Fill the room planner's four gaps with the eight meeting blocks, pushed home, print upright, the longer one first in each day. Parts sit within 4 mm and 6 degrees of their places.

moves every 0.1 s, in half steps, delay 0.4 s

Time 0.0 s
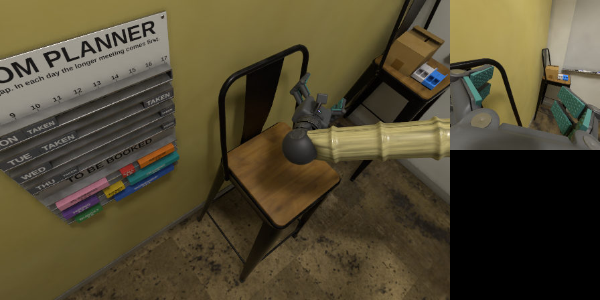C557 R585631392544507590586527456112e659568307

hold
B496500501
B487500505
B475500510
R499494494 B463499515
B452499519
B445499521
R499498496 B439499523
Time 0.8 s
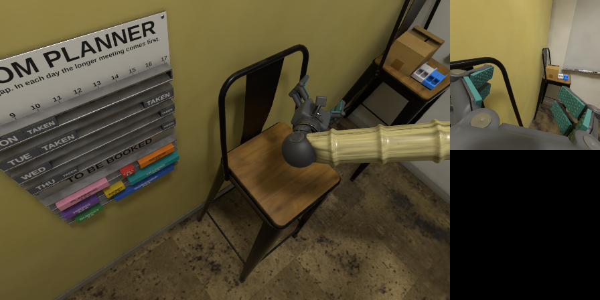C557 R584632389543507590586527457112e659568305

B436499525
B436498525
B440499524
B446499520
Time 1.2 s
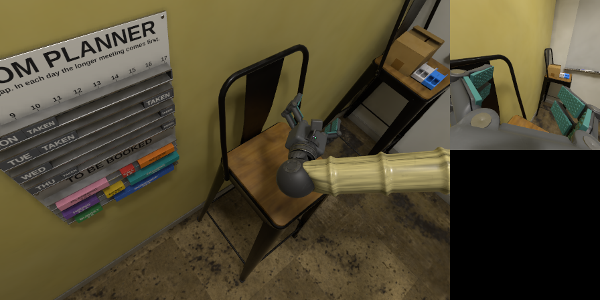C557 R575631369537507592589527462112e655568292

B454499518
R500502502 B465499513
B476500508
hold
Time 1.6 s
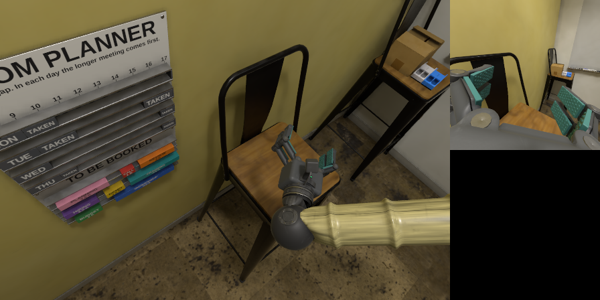C557 R566631344531507595591527468112e652568273

hold
R497502505
hold
hold
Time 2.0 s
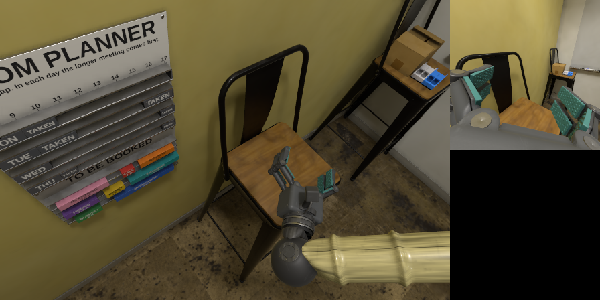C557 R563631331527507596592527472112e651568261

hold
hold
R494504501499498496460
R484508504500496492460
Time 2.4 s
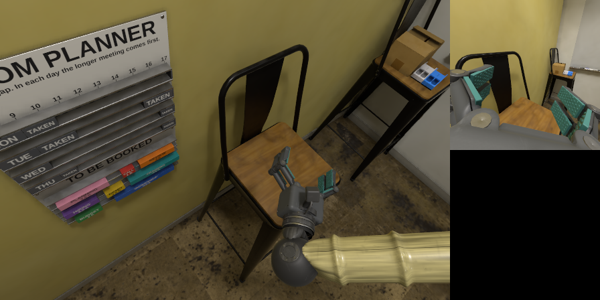C557 R563631331527507596592527472112e651568261

R467522508500492484460
R454534514500488475460
R440544517500484467467
R430548518501482463500
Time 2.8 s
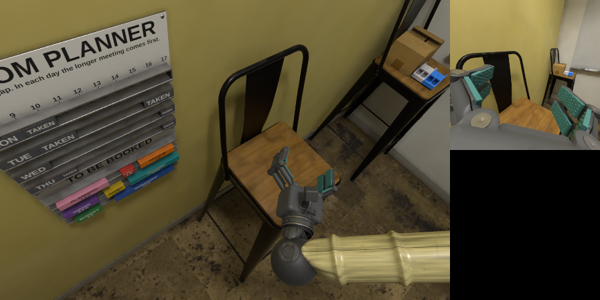C557 R562632332526507596593525473107e651568261

R426554517502480460500
R426556517502480458500
R428554516502480458500e411498508
R428554516504480458500
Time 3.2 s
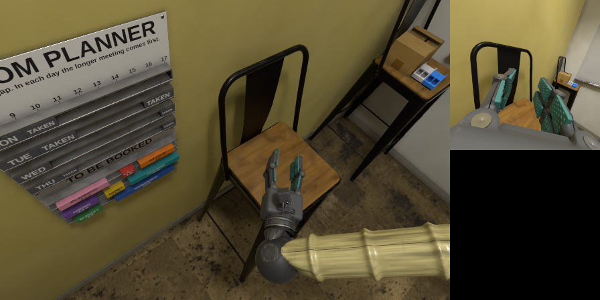C557 R551640335518502598598505482040e640568264

R427554514504480458500
R429554514504480458500
R431554511506480457500
R428554510508480457500
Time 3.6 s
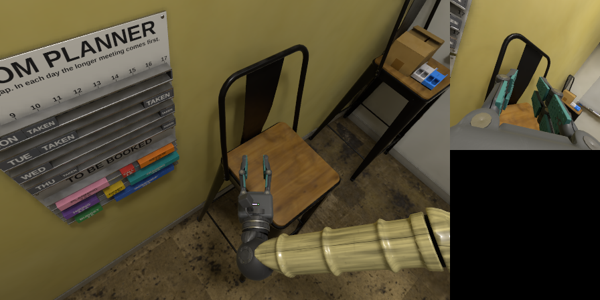C557 R536652339503497600597475496040e620568268

R428554510508480457500e412516496
R428556510510478458500e411518492
R430554510510480458500
R432556507510480458500
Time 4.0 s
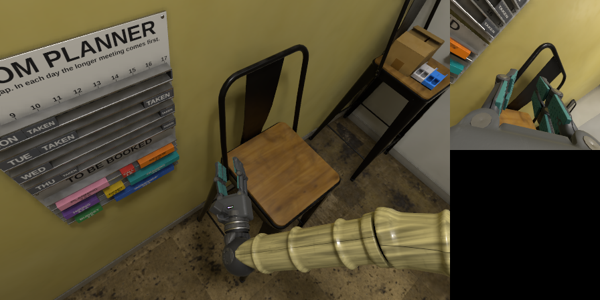C557 R520663343488494599583445507040e601571269

R431556505512480458500
R431556505514480459500
R431556505514478459500e417534484
R431556505514478459500
